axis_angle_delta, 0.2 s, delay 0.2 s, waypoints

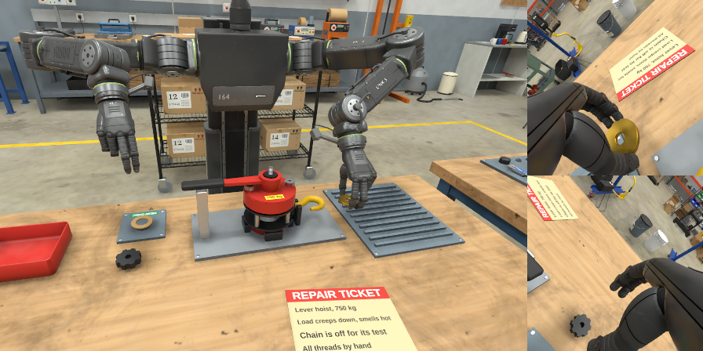R 464 -301 223, 0 0 -100, 98 18 0, 60, tips 13 3 105, 20 75 106, 5 75 106, -8 34 55, -18 33 50. L 542 169 122, 0 0 -100, -100 0 0, 39, tips 14 -12 104, 20 -64 105, 5 -64 105, -8 -36 48, -18 -35 43. Base. Camera 1068 -187 508, -84 24 -49, 25 97 4

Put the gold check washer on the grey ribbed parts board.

right position: 0.0 -0.1 0.0; rotation: -0.10 0.16 0.98 0.3; gripper: 6.0; thumb: 0.1 -0.1 0.0; index: 0.0 0.1 0.0; middle: 0.0 0.0 0.0; ring: 0.0 0.0 0.0; little: 0.0 0.0 0.0
left position: 4.1 8.2 -5.0; rotation: 0.69 0.37 0.62 0.2; gripper: 2.5; thumb: 0.1 -2.1 -0.4; index: -0.1 0.9 -0.2; middle: 0.0 1.1 -0.3; ring: 0.0 0.0 0.0; little: 0.0 0.0 0.0
base: 0.1 0.1 0.0
